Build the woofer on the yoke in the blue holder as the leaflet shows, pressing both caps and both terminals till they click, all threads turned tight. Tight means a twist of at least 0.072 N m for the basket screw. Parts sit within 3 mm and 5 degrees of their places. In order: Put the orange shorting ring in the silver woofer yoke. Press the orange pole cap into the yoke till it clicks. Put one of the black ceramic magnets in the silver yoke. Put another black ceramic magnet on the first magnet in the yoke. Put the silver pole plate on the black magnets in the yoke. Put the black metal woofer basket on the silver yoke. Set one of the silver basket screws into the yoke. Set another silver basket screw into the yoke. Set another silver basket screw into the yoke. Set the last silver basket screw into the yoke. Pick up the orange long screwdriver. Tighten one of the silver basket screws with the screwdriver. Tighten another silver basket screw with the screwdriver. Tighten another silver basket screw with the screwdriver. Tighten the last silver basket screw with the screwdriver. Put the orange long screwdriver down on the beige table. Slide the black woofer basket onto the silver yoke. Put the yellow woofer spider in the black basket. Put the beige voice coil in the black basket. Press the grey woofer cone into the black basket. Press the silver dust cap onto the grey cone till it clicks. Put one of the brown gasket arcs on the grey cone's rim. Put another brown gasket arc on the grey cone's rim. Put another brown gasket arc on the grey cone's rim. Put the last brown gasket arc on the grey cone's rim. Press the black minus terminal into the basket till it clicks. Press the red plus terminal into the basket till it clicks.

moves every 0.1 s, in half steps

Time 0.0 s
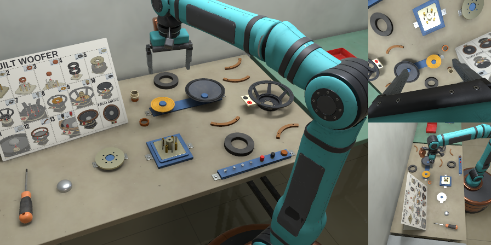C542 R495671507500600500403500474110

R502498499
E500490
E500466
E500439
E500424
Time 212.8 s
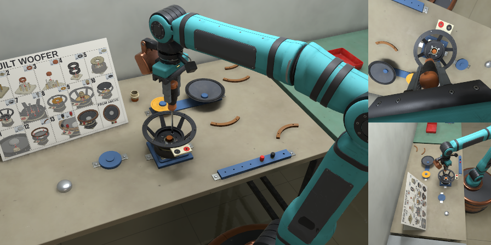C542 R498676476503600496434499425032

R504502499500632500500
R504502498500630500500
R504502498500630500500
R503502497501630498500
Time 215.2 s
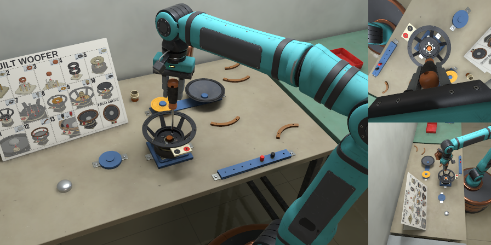C542 R498675476499600495401499514033

R500498498500374502500
R498496498500374502500
R498496498500372500500
R499498497500370500500
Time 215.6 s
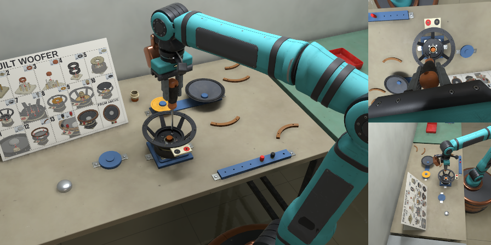C542 R498675476503600495423499436033

R499498497500368500500
R500498497500366500500
R500498496500366500500
R501498496498370501500
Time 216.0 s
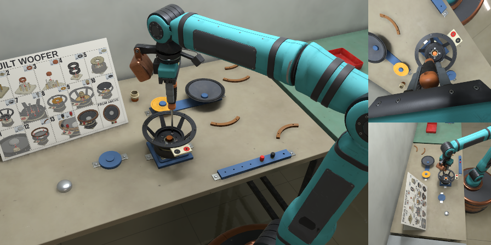C542 R498675476506600499498499400033

R501498496498372500500
R500496496500372500500
R501496496500372500500
R502496496500372500500
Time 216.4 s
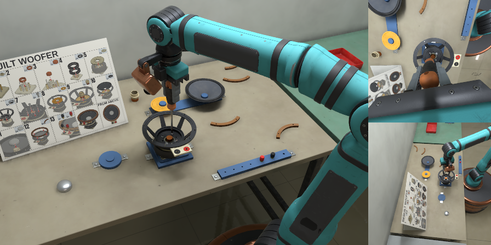C542 R498675476505600503572499431033

R504498495500376500500
R503502498500410500500
R504510498500454500500
R502510499
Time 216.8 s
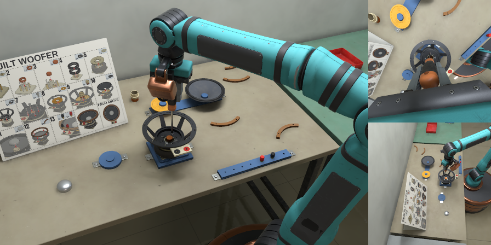C542 R498675475502600505597499474033

hold
hold
R499502498500546500500
R500502500500592500500
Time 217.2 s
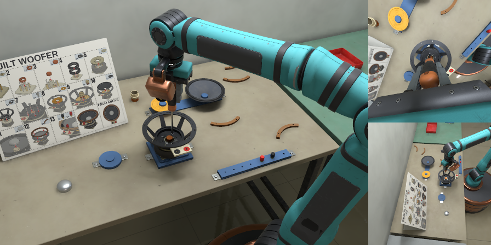C542 R498676475503600504592499460032

R498502501500622500500
R500502500500628500500
R501502502501628502500
R502502501502630501500
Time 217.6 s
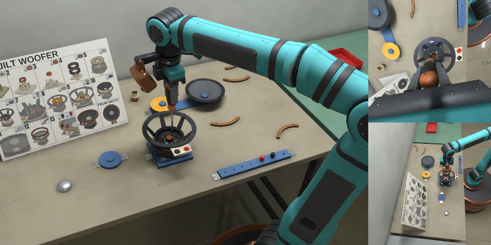C542 R498676476506600501534499406032

R502502501500632500500
R502502500500634500500
R504502500502634500500
R504502499502636500500
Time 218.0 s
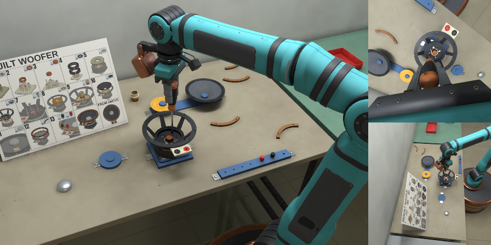C542 R498676476504600496452499412032

R504502498500634500500
R504502499500632500500
R504502498500630500500
R502502497501630498500
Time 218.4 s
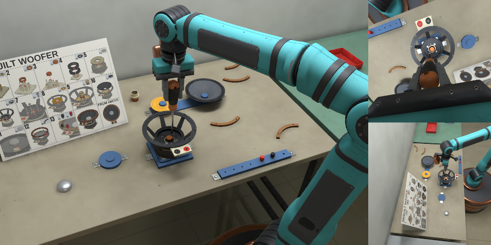C542 R499676477500600494403498477032

R501502496501630498500
R502502496500630500500
R504502496500630500500
R503502497500630500500
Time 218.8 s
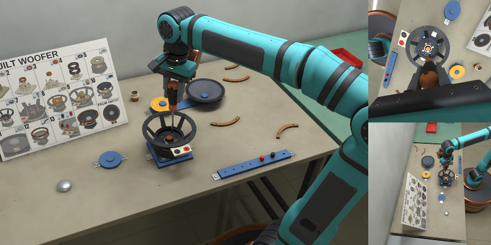C542 R499676476496600496417499556032

R503502496500628500500
R502502496500626500500
R501502496500624500500
R500502496498624499500
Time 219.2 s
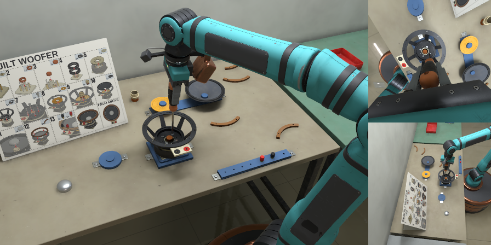C542 R499676476494600500483499599032

R499502496498620499500
R500496496500584500500
R500490498500538500500
R502488500500472500500
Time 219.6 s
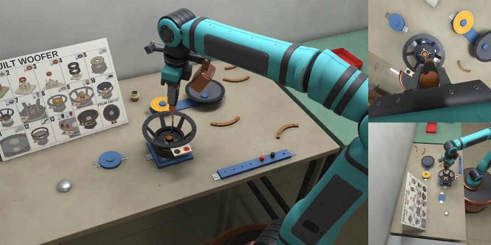C542 R499675475495600503527499596032

R502490499500422500500
R502494500500390500500
R502496500500380500500
R500498500500378500500
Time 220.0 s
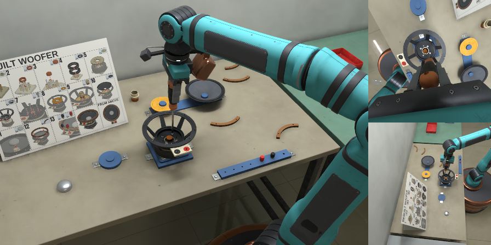C542 R499675476495600499460499592032

R500498500500376500500
R501498503500374500500
R502498501500372500500
R500498500501372502500
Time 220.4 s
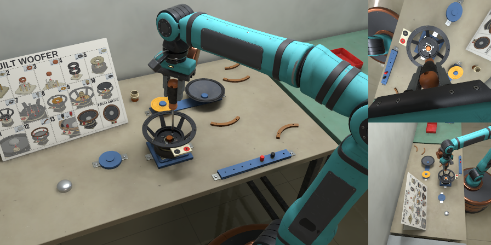C542 R499675476498600495406500533032

R499498498501374502500
R498496499500374500500
R498496500500372500500
R498498500500372500500
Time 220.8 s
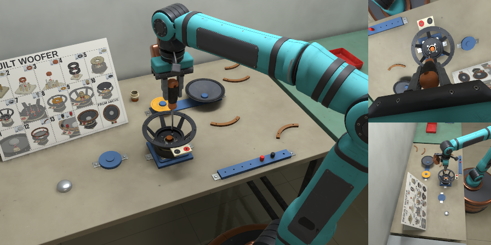C542 R498675477502600495411499454032

R499498497499370502500
R499498497499368502500
R500496497500366500500
R500498496500368500500
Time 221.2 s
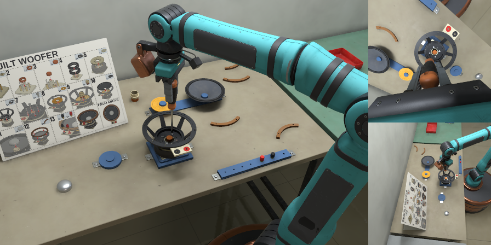C542 R498675476505600498477499403032

R501498496500370500500
R501498496500372500500
R502496496500372500500
R501496496500372500500
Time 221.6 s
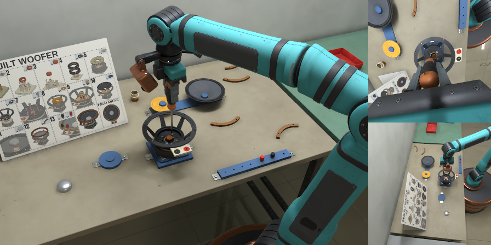C542 R498675476505600502556499417032

R503496495500372500500
R504498495500376500500
R503504498500410500500
R502510499499454498500
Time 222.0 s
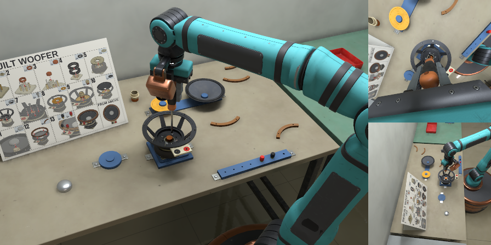C542 R498675475502600505596499472032

R501510497
R501504498500498500500
R501502498
hold
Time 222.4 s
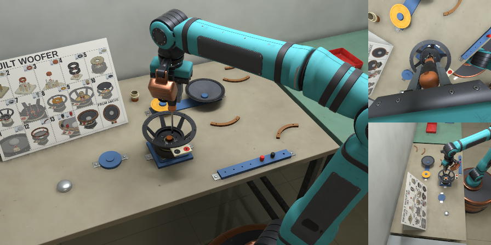C542 R498676475502600505597499475032

hold
R500502500500546500500
R500500500500592500500
R498500501500622500500
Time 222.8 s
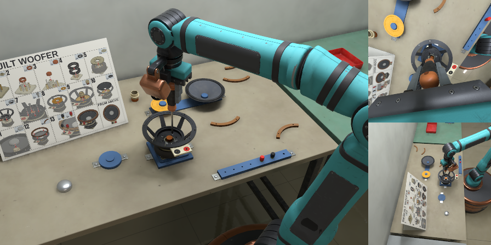C542 R498676476504600503582498443032

R500500500500628500500
R500500500501630502500
R503500500502630501500
R502500501502632501500
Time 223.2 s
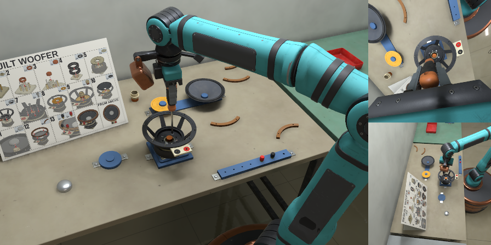C542 R498676476506600500514499401032

R502500500500634500500
R502500500500634500500
R504500499500634500500
R504500498502634499500
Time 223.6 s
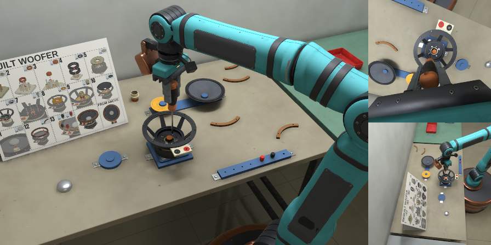C542 R498676476503600495435499424032

R504500499500634500500
R504500498500632500500
R504500498500630500500
R503500497501628498500
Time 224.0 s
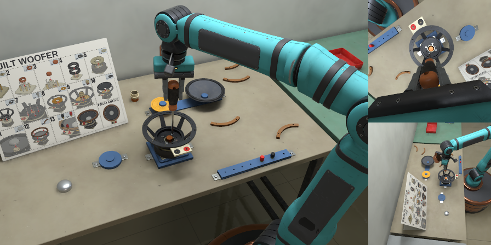C542 R499676476499600494400499498032

R502500496500628498500
R502500496500628500500
R503500495500628500500
R503500496500628500500
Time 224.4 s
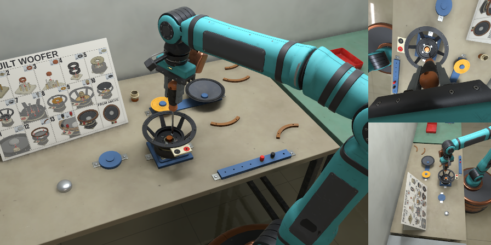C542 R499676476495600497431499572032

R502500496500626500500
R501500496498624499500
R500500496500622500500
R499500496500616500500
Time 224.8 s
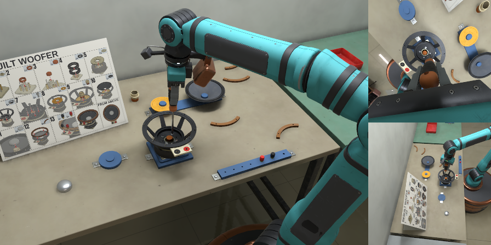C542 R499676476495600502504499600032

R500494496500582500500
R502488498498536500500
R502488499498472501500
R502490499500420500500
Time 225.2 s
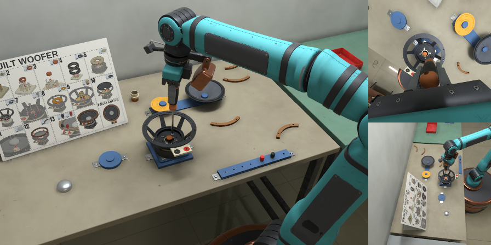C542 R499675475495600501516499599032

R502496501500388500500
R502496502500380500500
R500498500500378500500
R500498500502376501500
